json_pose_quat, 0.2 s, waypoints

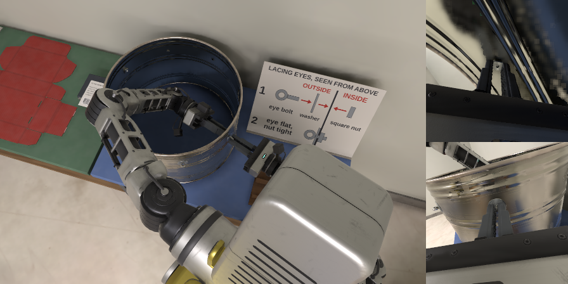R 359 255 204, -6 100 0, 100 6 -1, 6. L 359 294 206, 6 -100 0, 71 5 -70, 16. Base. Camera -7 46 1117, 32 25 -91, 64 -77 1
{"right": {"position": [0.359, 0.255, 0.204], "rotation": [0.518, -0.485, -0.513, -0.483], "gripper": 0.006}, "left": {"position": [0.359, 0.294, 0.206], "rotation": [0.291, 0.252, 0.662, -0.643], "gripper": 0.016}, "base": [0.000, 0.000, 0.000]}

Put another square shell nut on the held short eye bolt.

{"right": {"position": [0.358, 0.256, 0.204], "rotation": [0.669, -0.653, -0.270, -0.230], "gripper": 0.000}, "left": {"position": [0.357, 0.293, 0.206], "rotation": [0.493, 0.462, 0.536, -0.505], "gripper": 0.000}}
